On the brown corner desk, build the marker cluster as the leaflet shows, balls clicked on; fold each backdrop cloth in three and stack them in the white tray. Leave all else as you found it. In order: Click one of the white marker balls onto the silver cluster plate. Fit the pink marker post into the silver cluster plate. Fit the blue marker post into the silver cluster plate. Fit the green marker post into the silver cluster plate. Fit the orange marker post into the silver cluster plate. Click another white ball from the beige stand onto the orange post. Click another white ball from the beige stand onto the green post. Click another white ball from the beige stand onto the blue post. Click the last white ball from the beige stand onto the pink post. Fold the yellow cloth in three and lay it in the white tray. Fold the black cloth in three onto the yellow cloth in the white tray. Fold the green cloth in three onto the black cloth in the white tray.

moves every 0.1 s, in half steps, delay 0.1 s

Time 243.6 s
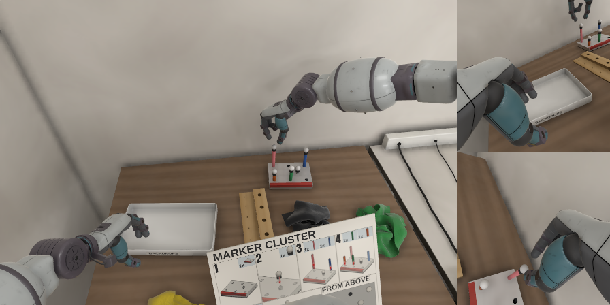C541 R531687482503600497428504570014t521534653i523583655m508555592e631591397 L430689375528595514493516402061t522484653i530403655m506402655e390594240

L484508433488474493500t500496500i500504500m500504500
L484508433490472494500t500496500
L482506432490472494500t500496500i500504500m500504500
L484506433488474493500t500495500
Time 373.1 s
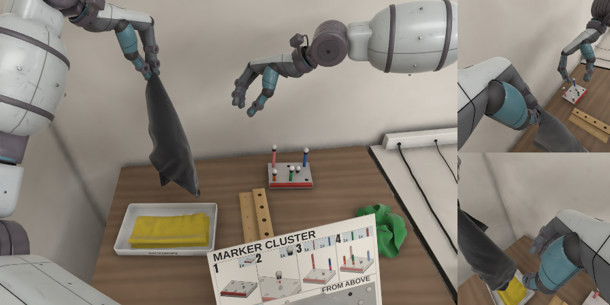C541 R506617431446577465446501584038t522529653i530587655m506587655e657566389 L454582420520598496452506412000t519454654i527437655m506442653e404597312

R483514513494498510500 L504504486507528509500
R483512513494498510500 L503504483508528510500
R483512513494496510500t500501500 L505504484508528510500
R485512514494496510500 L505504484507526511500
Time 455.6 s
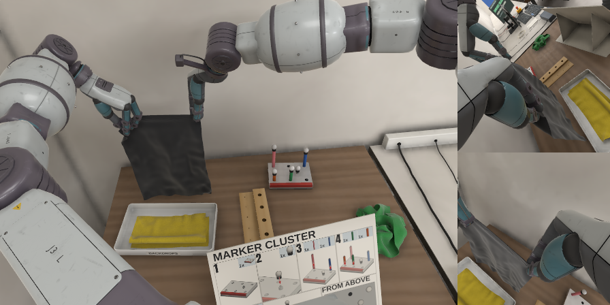C541 R470630444477596483473511596000t519547654i526561654m506559654e600559396 L421636439501599514400500508000t518449653i533439655m506434657e416586331

hold
hold
hold
hold
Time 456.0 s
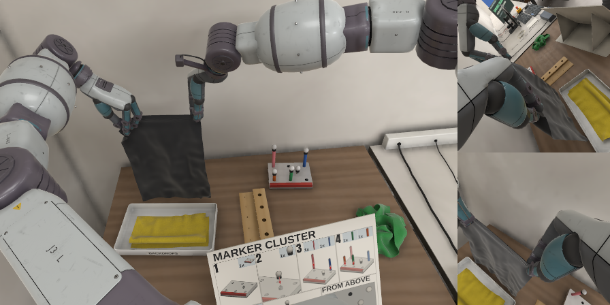C541 R470630444477596483473511596000t519547654i526561654m506559654e600559396 L421636439501599514400500508000t518449653i533439655m506434657e416586331

hold
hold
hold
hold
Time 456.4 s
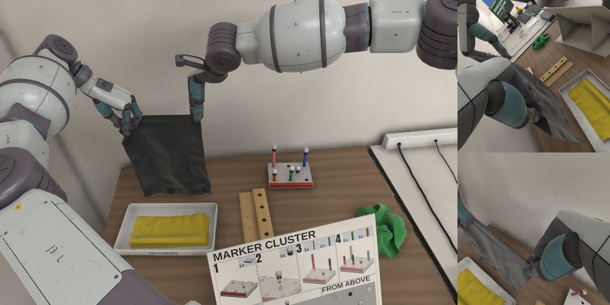C541 R470630444477596483473511596000t519547654i526561654m506559654e600559396 L421636439501599514400500508000t518449653i533439655m506434657e416586331

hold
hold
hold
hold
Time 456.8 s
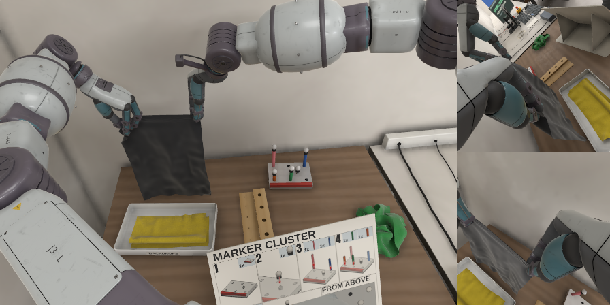C541 R470630444477596483473511596000t519547654i526561654m506559654e600559396 L421636439501599514400500508000t518449653i533439655m506434657e416586331

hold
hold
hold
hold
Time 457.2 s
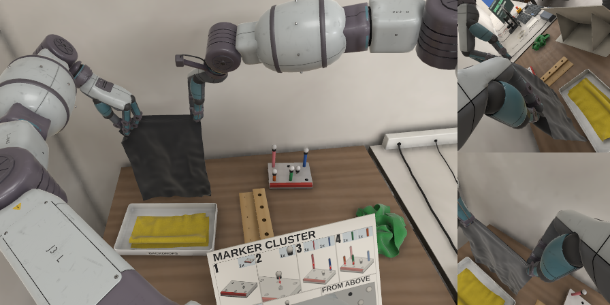C541 R470630444477596483473511596000t519547654i526561654m506559654e600559396 L421636439501599514400500508000t518449653i533439655m506434657e416586331

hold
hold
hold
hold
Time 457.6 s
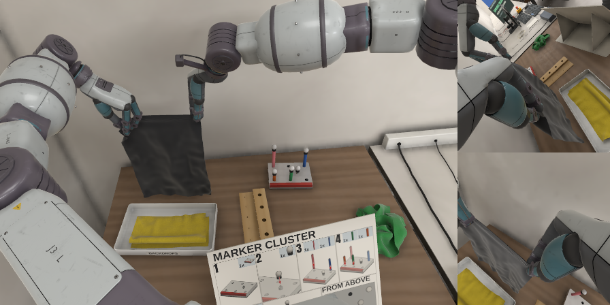C541 R470630444477596483473511596000t519547654i526561654m506559654e600559396 L421636439501599514400500508000t518449653i533439655m506434657e416586331

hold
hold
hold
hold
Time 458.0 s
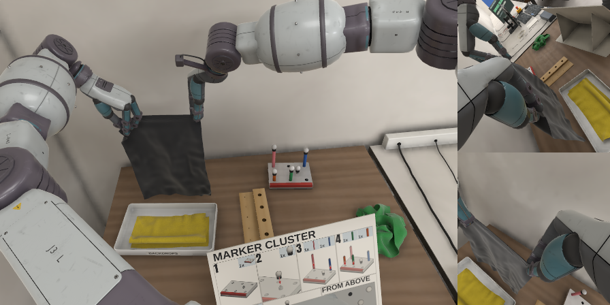C541 R470630444477596483473511596000t519547654i526561654m506559654e600559396 L421636439501599514400500508000t518449653i533439655m506434657e416586331

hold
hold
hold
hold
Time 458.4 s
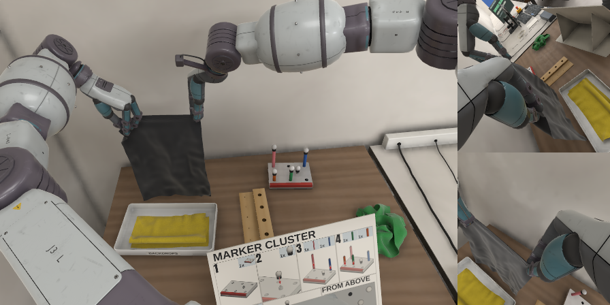C541 R470630444477596483473511596000t519547654i526561654m506559654e600559396 L421636439501599514400500508000t518449653i533439655m506434657e416586331

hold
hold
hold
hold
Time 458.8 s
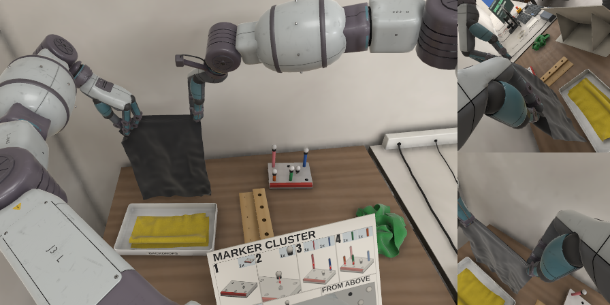C541 R470630444477596483473511596000t519547654i526561654m506559654e600559396 L421636439501599514400500508000t517449653i533439655m506434657e416586331

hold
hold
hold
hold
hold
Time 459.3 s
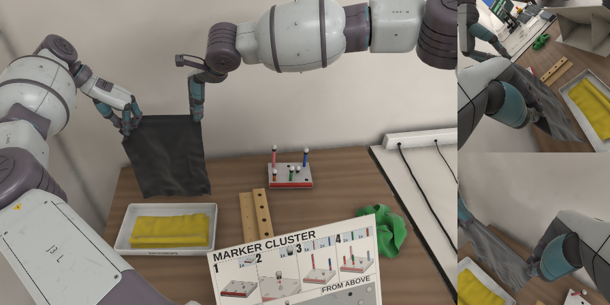C541 R470630444477596483473511596000t519547654i526561654m506559654e600559396 L421636439501599514400500508000t518449653i533439655m506434657e416586331

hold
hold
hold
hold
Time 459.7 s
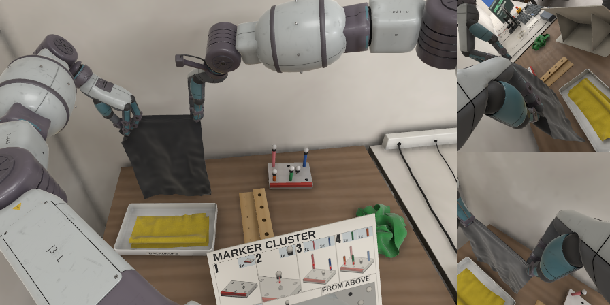C541 R470630444477596483473511596000t519547654i526561654m506559654e600559396 L421636439501599514400500508000t518449653i533439655m506434657e416586331

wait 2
R500502500
R500508500 L497506501
R500518500503500499500 L497514501
R500528500504500500500 L498524503
R501536498506500501500 L498530503
R502536497506500501500 L498532499
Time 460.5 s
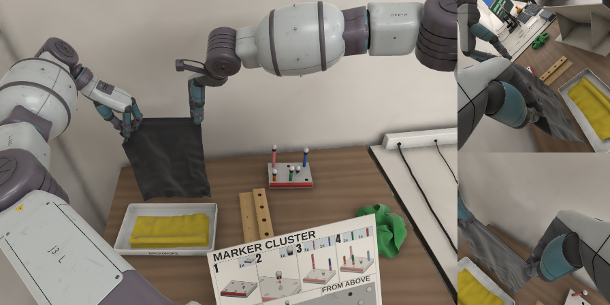C541 R469633444477596485473509596000t519547654i526561654m506559654e600561397 L420638439501599514400500508000t518449653i533439655m506434657e417587331

R502534492506500501500 L497530494e492508490
R499526481e502504501 L497522482e483504478
R498522471e503498499 L497516470
R498514464 L495514465
